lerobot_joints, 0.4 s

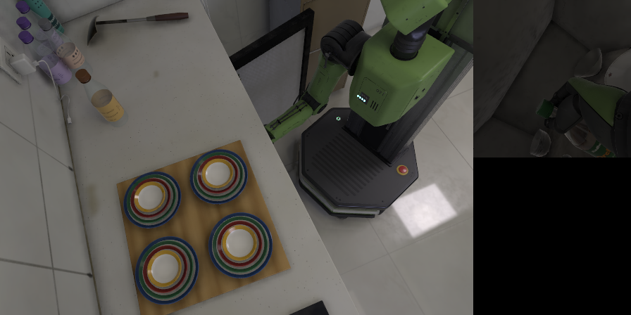R joints -1 8 109 -21 102, 590 -178 203, 80 60 0, 60 -80 -8, 5, tips 15 32 124, 23 52 125, 6 51 124, -10 41 60. Torso joints 332. Base. Camera 714 229 1254, -19 -38 -90, -75 65 -11
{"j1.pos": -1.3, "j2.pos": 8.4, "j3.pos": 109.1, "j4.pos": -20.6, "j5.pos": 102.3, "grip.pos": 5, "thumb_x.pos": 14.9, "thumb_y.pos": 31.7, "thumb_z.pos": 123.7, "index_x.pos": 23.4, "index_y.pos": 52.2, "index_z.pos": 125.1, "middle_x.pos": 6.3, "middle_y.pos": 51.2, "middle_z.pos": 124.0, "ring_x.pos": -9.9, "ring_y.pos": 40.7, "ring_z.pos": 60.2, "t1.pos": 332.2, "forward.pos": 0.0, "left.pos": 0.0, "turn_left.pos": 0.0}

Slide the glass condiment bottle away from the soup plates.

{"j1.pos": 0.1, "j2.pos": 7.2, "j3.pos": 109.4, "j4.pos": -22.2, "j5.pos": 101.1, "grip.pos": 0, "thumb_x.pos": 16.9, "thumb_y.pos": 52.7, "thumb_z.pos": 116.4, "index_x.pos": 20.8, "index_y.pos": 40.8, "index_z.pos": 120.4, "middle_x.pos": 5.5, "middle_y.pos": 44.9, "middle_z.pos": 120.1, "ring_x.pos": -9.9, "ring_y.pos": 42.1, "ring_z.pos": 56.6, "t1.pos": 332.1, "forward.pos": 0.0, "left.pos": 0.0, "turn_left.pos": 0.0}
